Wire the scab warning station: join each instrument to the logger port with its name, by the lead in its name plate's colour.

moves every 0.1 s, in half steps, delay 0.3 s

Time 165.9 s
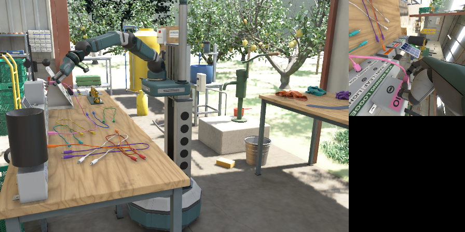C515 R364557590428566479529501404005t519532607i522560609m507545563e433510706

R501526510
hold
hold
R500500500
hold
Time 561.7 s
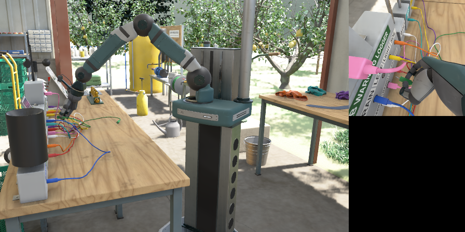C515 R370598595463571440482558580001t518535607i519557608m507546562e467492604

R500500500500500500500
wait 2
R495500497501498503500
R488500492
R484502492501496506500
R482502491500496507500
R482500491500496507500
R482500491500498507500
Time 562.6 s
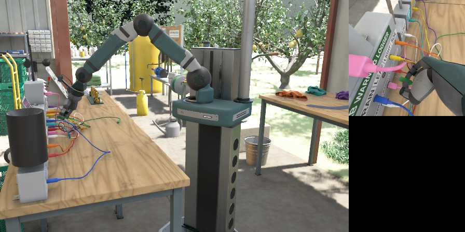C515 R369598595463571440481557580001t518535607i519557608m507546562e467492603

R484500492500498507500
R485502493501496506500
R487502494
R490502493
R492500495
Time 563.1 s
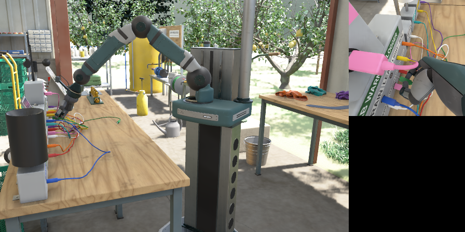C515 R364599593460569439475556579001t518535607i519557608m507546562e465494603

R495498497
R496498499
R494496501
R494494501t502519488i503482488m500500501
R494494501t503522486i505479485
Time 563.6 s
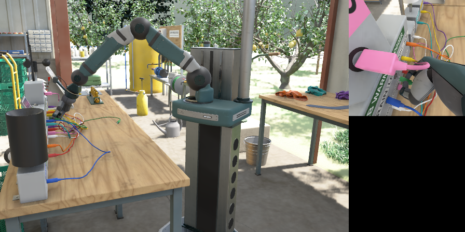C515 R362599591460569439473555579001t518535607i519557608m507546562e464495602

R494494501t503524484i505477483
R494494501t504526481i506475480
Rt505529478i507473477
Rt505530476i507472475
hold
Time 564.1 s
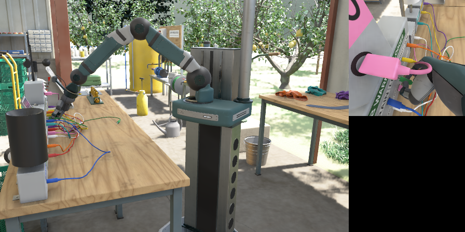C515 R361598592460569439474555579000t518536607i518557609m507546562e463496602

hold
hold
hold
R497496501
R496494499
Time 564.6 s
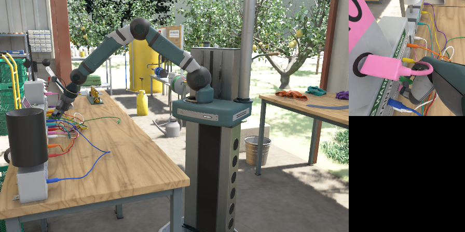C515 R361598592461569439474555579000t517537607i518557609m507546562e463496602

R491492499
R487492498
R485492497
R485492497
R483492496
R482494495501498503500
R483494494
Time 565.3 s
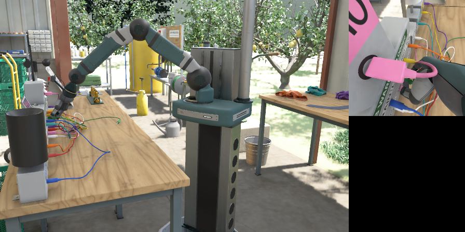C515 R359598591461569439474555579000t517537607i518558609m507546562e463497602

R481492492i508470474
R479492491
R478492493
hold
R478494493
